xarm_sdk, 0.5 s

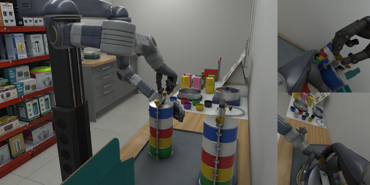R 378 61 284, -4 -4 -100, 60 80 -5, 18, tips 15 30 125, 24 63 125, 6 64 126, -10 40 66, -21 39 59. L 396 16 204, 0 -100 0, -100 0 0, 96, tips 15 23 117, 21 -117 118, 4 -118 119, -12 -118 115, -28 -114 95. Base. Camera 660 -882 575, -38 88 -29, 92 39 -2
right.set_servo_cartesian([377.8, 61.3, 284.3, -176.9, -0.2, 142.8])
right.set_gripper_position(160)
right.move_thumb(15.0, 30.3, 124.9)
right.move_index(24.1, 63.0, 125.3)
right.move_middle(6.5, 63.8, 126.0)
right.move_ring(-9.8, 40.5, 65.6)
right.move_little(-21.1, 39.5, 59.2)
left.set_servo_cartesian([395.9, 16.1, 203.6, -148.8, -89.7, -121.3])
left.set_gripper_position(850)
left.move_thumb(14.8, 23.2, 117.0)
left.move_index(20.7, -117.2, 117.7)
left.move_middle(4.1, -117.8, 118.7)
left.move_ring(-12.5, -117.7, 115.2)
left.move_little(-28.2, -114.4, 94.5)
base.move(0.0, 0.0, 0.0)

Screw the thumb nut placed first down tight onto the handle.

right.set_servo_cartesian([377.8, 61.6, 282.6, -177.1, -0.2, 104.9])
right.set_gripper_position(18)
right.move_thumb(17.1, 50.1, 117.5)
right.move_index(22.1, 54.2, 122.9)
right.move_middle(5.5, 52.0, 121.3)
right.move_ring(-9.8, 40.4, 60.5)
right.move_little(-20.7, 39.5, 54.7)
left.set_servo_cartesian([396.5, 16.7, 204.0, -164.1, -89.7, -105.9])
left.move_thumb(14.9, 23.3, 116.9)
left.move_index(20.7, -117.7, 117.3)
left.move_middle(4.2, -118.0, 118.7)
left.move_little(-28.3, -114.8, 94.1)
base.move(0.1, -0.1, 0.0)
